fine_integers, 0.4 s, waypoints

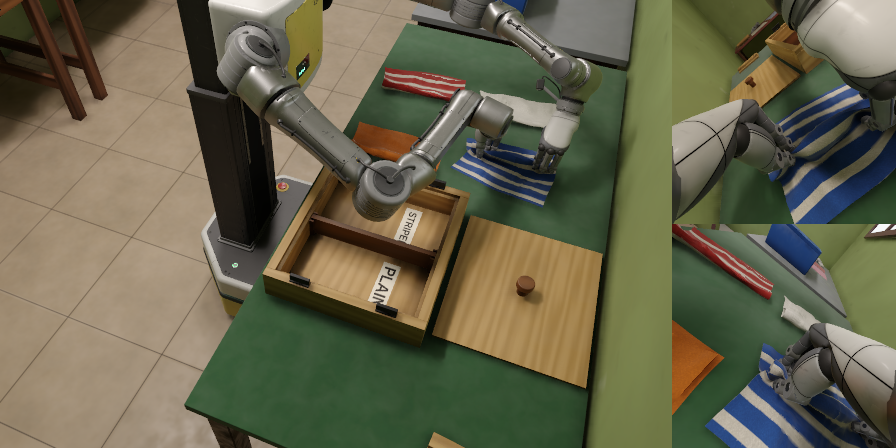R 597 66 16, 0 2 -100, 8 100 2, 0, tips 17 38 133, 24 54 134, 6 51 135, -11 52 132. L 748 42 37, 0 -2 -100, 8 100 -2, 0, tips 17 -40 136, 26 -52 135, 6 -52 136, -11 -52 131. Base. Camera 622 -1118 1064, -22 59 -77, 93 36 1
59676,6643,1622,-1217,-31390,-312,0,1653,3779,13329,2424,5350,13431,621,5119,13544,-1120,5190,13175,74797,4176,3732,1231,31384,-248,0,1662,-3968,13556,2573,-5169,13493,630,-5206,13620,-1108,-5172,13138,0,0,0

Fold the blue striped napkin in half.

59713,6573,1926,-1082,-31413,-180,46,1652,4479,13133,2352,5029,13306,593,4761,13396,-1120,5218,13170,74819,4368,4231,1230,31386,-243,0,1862,-5573,13062,2353,-4533,13273,597,-4753,13400,-1109,-5218,13133,0,-11,-5
